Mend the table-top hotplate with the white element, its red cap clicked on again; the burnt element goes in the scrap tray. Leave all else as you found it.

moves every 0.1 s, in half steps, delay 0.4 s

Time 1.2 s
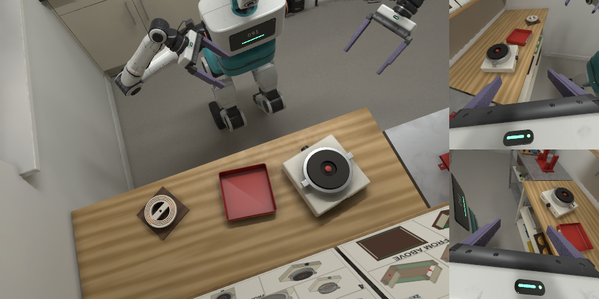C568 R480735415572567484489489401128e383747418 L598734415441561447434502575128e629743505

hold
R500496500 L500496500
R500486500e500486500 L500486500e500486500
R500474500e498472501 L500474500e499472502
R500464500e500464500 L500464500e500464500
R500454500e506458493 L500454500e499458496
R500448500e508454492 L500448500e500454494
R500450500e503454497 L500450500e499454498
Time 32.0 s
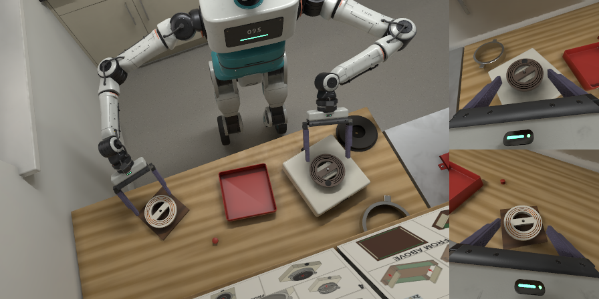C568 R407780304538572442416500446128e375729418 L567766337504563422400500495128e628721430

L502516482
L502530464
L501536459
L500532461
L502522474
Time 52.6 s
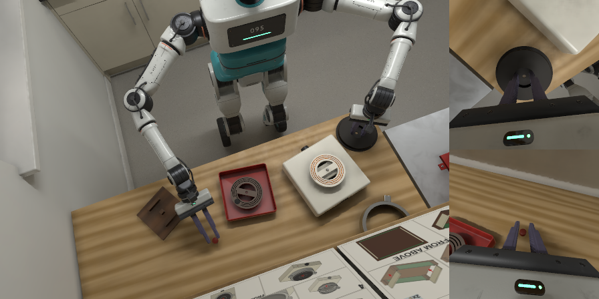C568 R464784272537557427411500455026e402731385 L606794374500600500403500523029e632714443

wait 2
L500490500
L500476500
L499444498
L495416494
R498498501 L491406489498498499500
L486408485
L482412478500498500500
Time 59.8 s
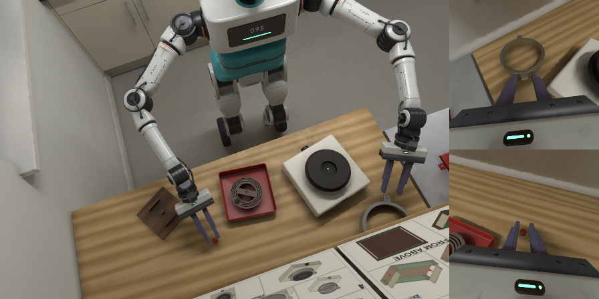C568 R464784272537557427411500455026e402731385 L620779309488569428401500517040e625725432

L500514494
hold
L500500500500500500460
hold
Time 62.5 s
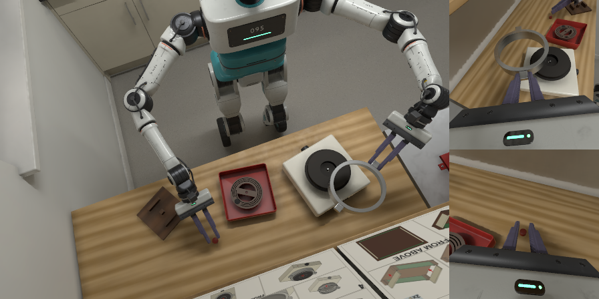C568 R464784272537557427411500455026e402731385 L599753328448569450431501572021e629718436

L494510505
L499500502500500500500
hold
L501502498499500502500
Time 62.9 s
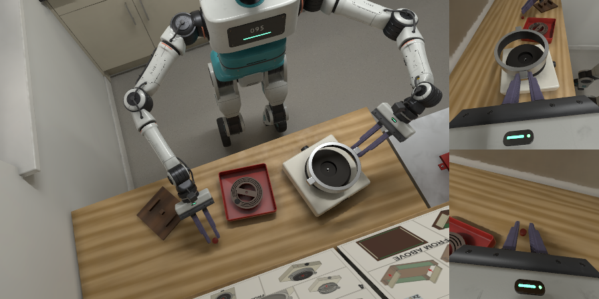C568 R464784272537557427411500455026e402731385 L589760341438569463449500586021e631722440

L501516498
L500530500
L500536500
L500536500499500502500
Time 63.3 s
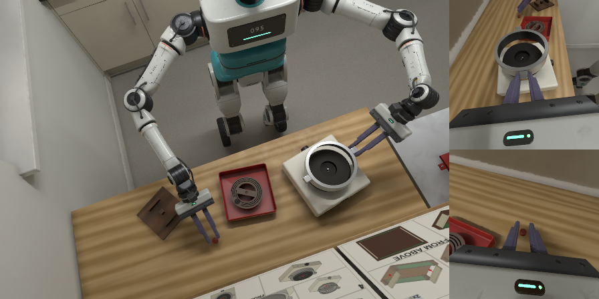C568 R464784272537557427411500455026e402731385 L588761342438569464450500587021e631722441

L500534500
L500534500
L500528500
L500522500
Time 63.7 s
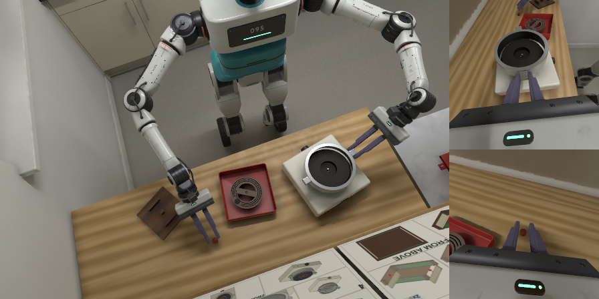C568 R464784272537557427411500455026e402731385 L588767341437569464450500587021e631724441

L500510500
L499504502499500502500
hold
hold
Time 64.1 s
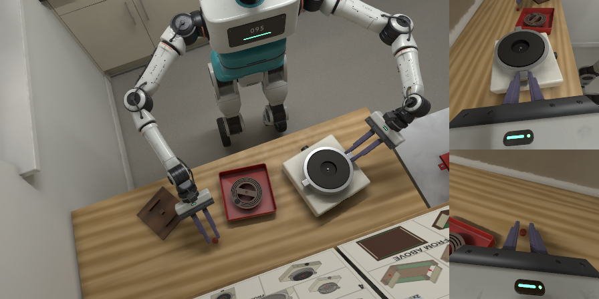C568 R464784272537557427411500455026e402731385 L588774341437569464450500587021e630728441

L499504502501500498517
hold
hold
hold
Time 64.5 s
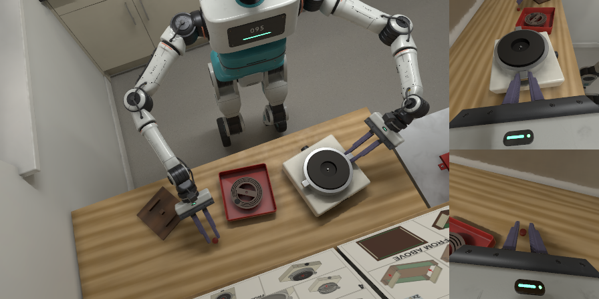C568 R464784272537557427411500455026e402731385 L588775341437568463450500587021e630728441

hold
hold
hold
hold
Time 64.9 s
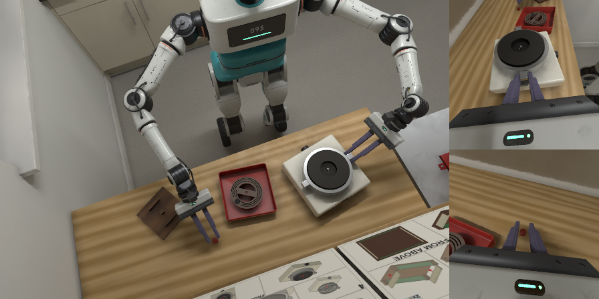C568 R464784272537557427411500455026e402731385 L588775341437569463450500586032e630728441

R501514496 L502484501
R503530490 L508464502
R505536489499500502500 L522444511
R505532491 L534432520501500502540
R502520494 L537438523501500502540
R501510496 L532454518500500500540
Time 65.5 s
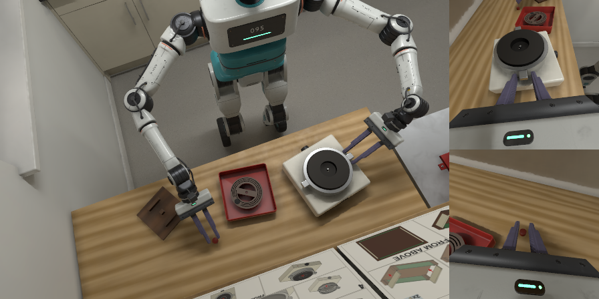C568 R464785271537557427411500455026e403731385 L588774341437569463450500587038e630728441

L518476510500502500540
L503492503500502500536
hold
R498500499500500500474 L501500498
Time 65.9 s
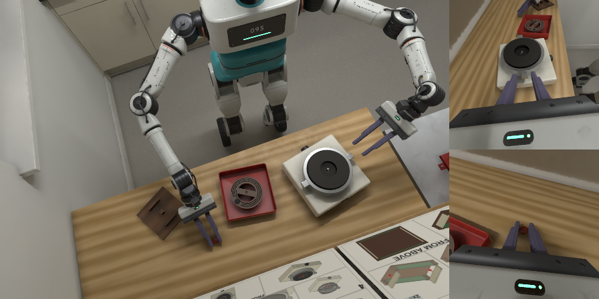C568 R465792269537558427411500455026e407734383 L595761345437568463450500586038e633723444

hold
R500500500
hold
hold
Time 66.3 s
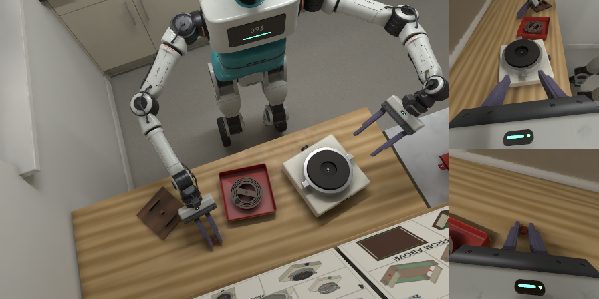C568 R465793269537558427411500455026e407734383 L597758346437568464450500587078e633722445

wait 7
R498500499
hold
hold
hold
R500492500
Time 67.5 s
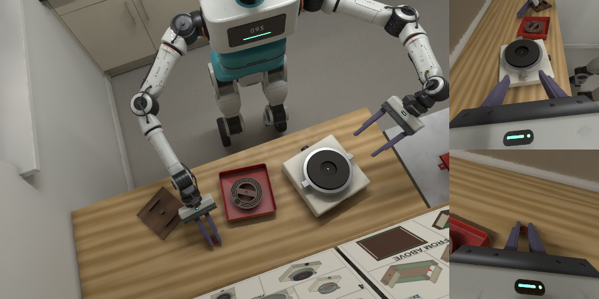C568 R465792269537558427411499455021e407734383 L597758346437568464450500587080e633722445

R505482504
R530464517500494500500
R560452530500484500500e489474501
R577452542500480500500
R586458546500480500500
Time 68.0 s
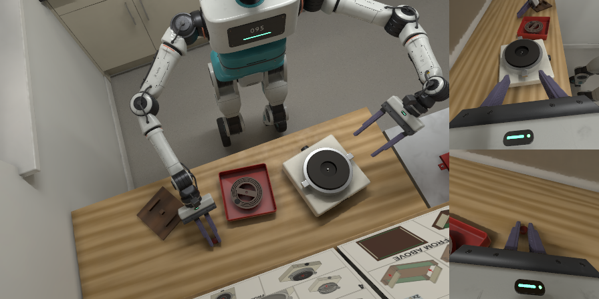C568 R465792269537558427411499455021e407734383 L597758346437568464450500587080e633722445

R588462547501480498500
R590462550501480498500
R592464550500480500500
R592466550500478500500e522482483
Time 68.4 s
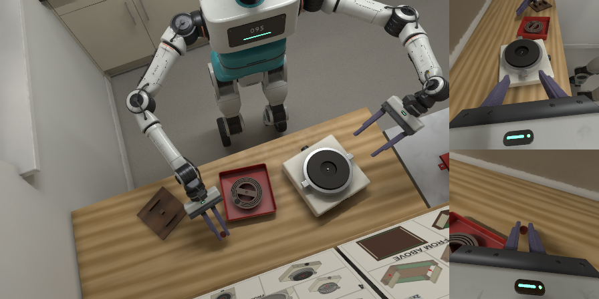C568 R476783275543557431415499447021e405730383 L597758346437568464450500587080e633722445

R592468550500478500500
R592470550500480500500
R593472553502480499500
R592472550501480498500
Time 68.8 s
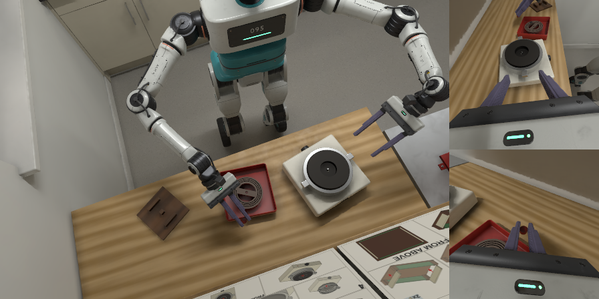C568 R493775285552557437423500436021e407728382 L597758346437568464450500587080e633722445

R592472550500480500500
R591474552500480500500
R591476552500480500500
R591480552500480500500e551488484
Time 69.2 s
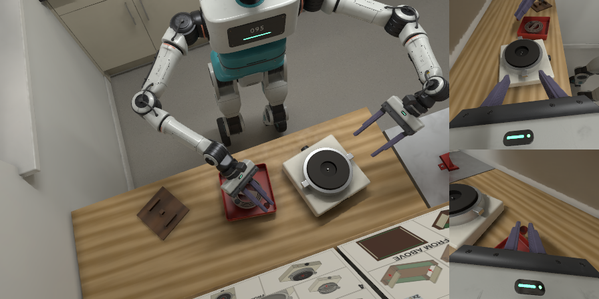C568 R516767298563557447436500423021e413725378 L597758346437568464450500587080e633722445

R591484552501480498500e555490485
R593486553501480498500e558496488
R593492553500480500500
R589500551500480500500
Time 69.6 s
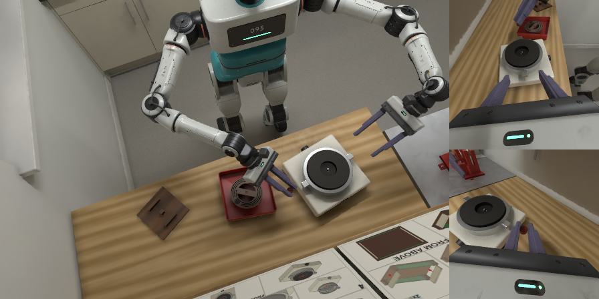C568 R534762308569557456447500415021e423724374 L597758346437568464450500587080e633722445

R575514543500482500500
R555524533500486500500
R528516519
hold
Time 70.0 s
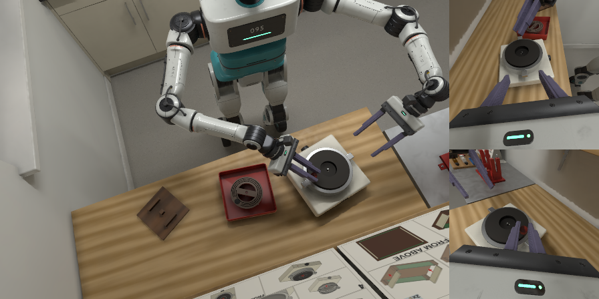C568 R557759322576557469463500407021e437723371 L597758346437568464450500587080e633722445

hold
hold
R500508500
R502516501
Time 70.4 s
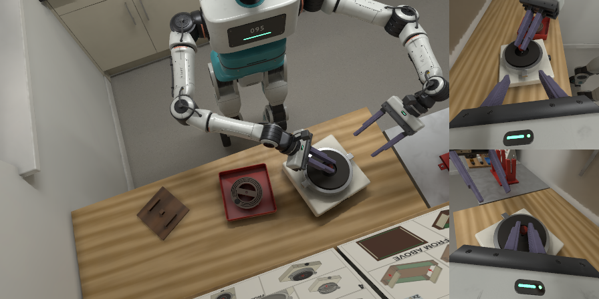C568 R570762329579558477472500404021e447725371 L597758346437568464450500587080e633722445

R502520501
R501518498
R501516498
R500514500
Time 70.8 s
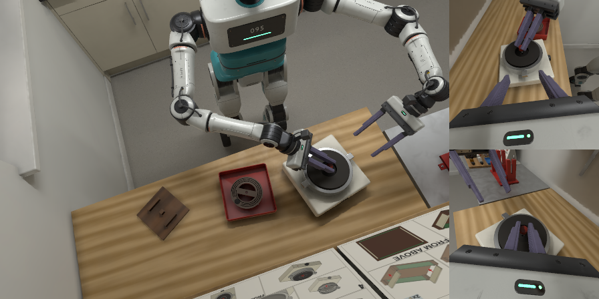C568 R570763329579558477472500404021e447725371 L597758346437568464450500587080e633722445

R500510500
R500510500500500500500
hold
hold
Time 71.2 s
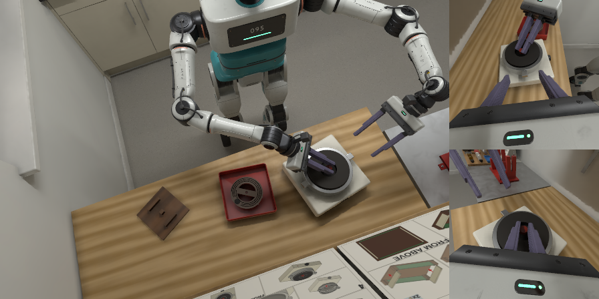C568 R570767329579557477472500404021e447728372 L597758346437568464450500587080e633722445

R500506500
R500512500
R500518500
R500524500
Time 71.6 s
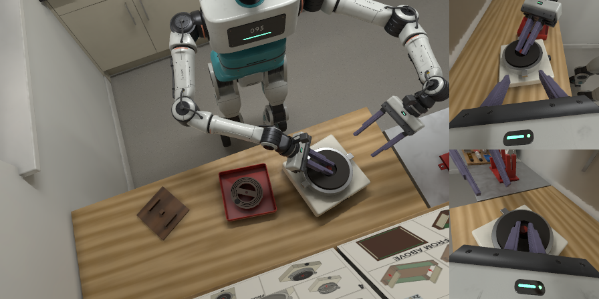C568 R570768329579557477472500404021e447728372 L597758346437568464450500587080e633722445

hold
hold
R502506501
R502494501
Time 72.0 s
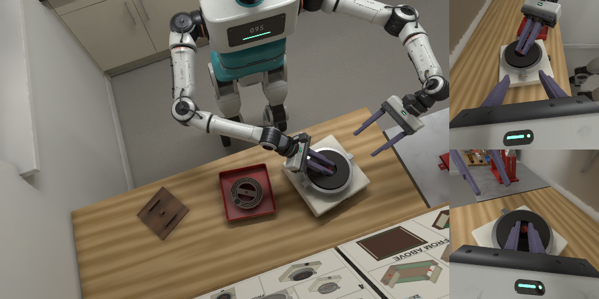C568 R570768329579556477472500404021e446729372 L597758347437568464450500587080e633722445

R502490501
hold
hold
hold
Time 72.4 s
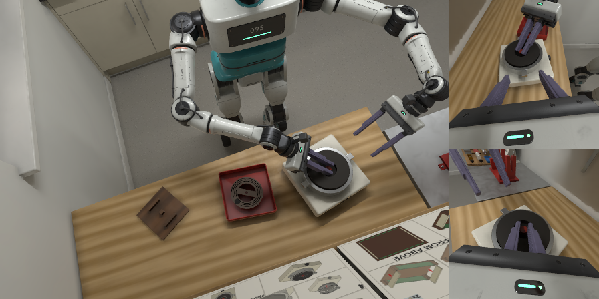C568 R570768329579557477472500404021e446729372 L597758346437568464450500587080e633722445

R502494501
R502498501499500498510
R502498501499500498505 L499500502
hold
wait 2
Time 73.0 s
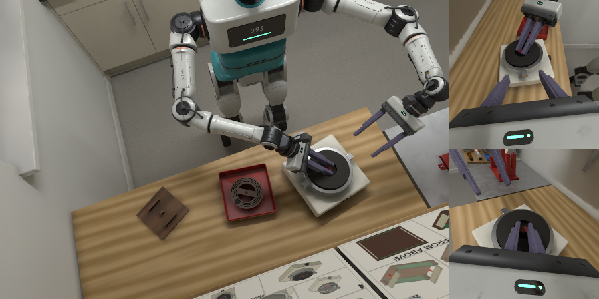C568 R570768329578558477472500404021e447728372 L597758346437568464450500587080e633722445

R499504502
hold
hold
hold
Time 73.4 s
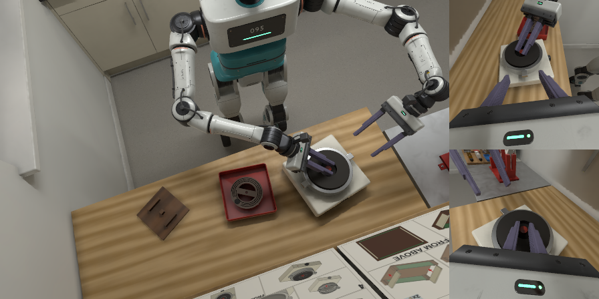C568 R570768329579557477472500404031e447728372 L597758346437568464450500587080e633722445

hold
hold
hold
hold
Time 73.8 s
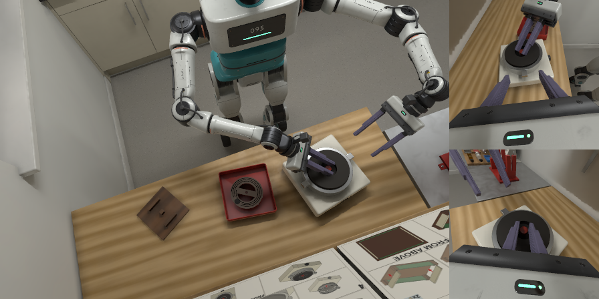C568 R570768329579557477472500404026e447728372 L597758346437568464450500587080e633722445

R498482499
R491464502
R468454509
R445452517502500501540
R429456521500500500540
R424464523500498500540e420478510
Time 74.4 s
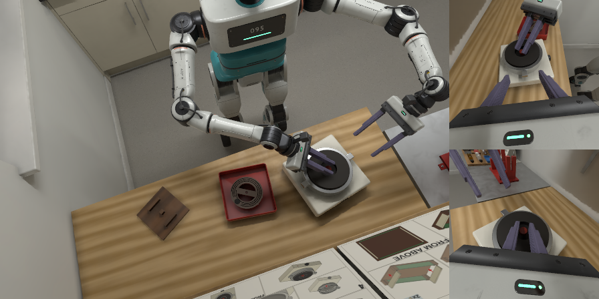C568 R570765329579557477472500404026e447728372 L597758346437568464450500587080e633722445

R422468525502498501540e421476514
R422472525502500501526 Le501492502
R434480520
R449488516
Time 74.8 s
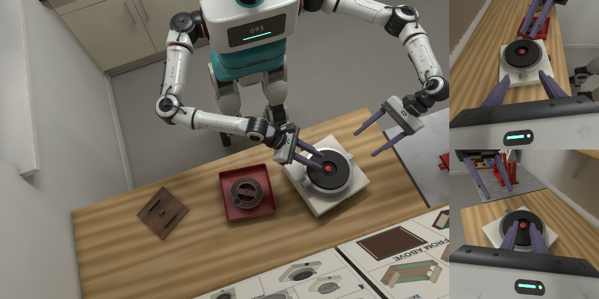C568 R559757332579557476472500404032e435723372 L597758346436568464450500587080e633722445

R472496509
hold
R499500502
hold
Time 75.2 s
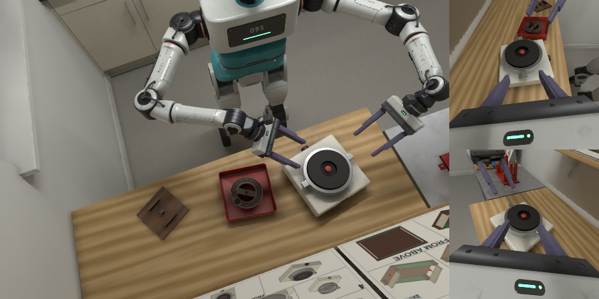C568 R541750337579557476471500404080e418719375 L597758346437568464450500587080e633721445

hold
hold
hold
hold
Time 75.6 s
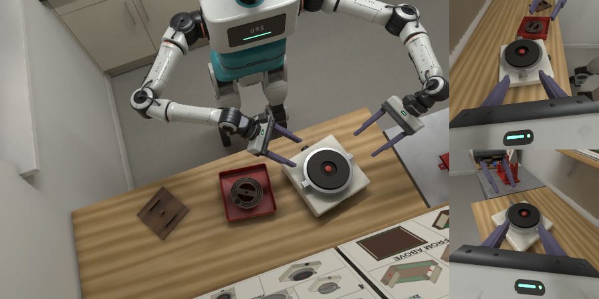C568 R539749338579557477472500404080e415719377 L597758346437568464450500587080e633721445

hold
hold
hold
hold
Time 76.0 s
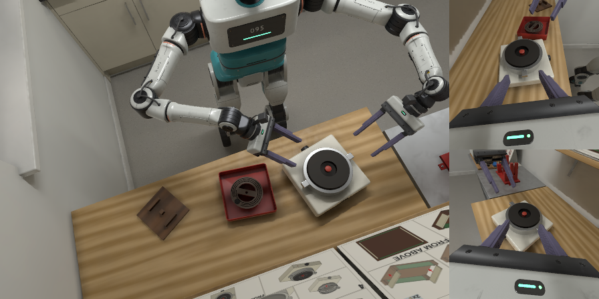C568 R539749338579557477472500404080e414719377 L597758346437568464450500587080e633721445

hold
hold
hold
hold
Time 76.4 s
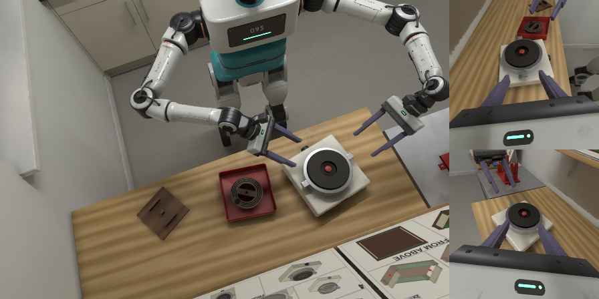C568 R539749338579557477472500404080e414719377 L597758346437568464450500587080e633721445

done
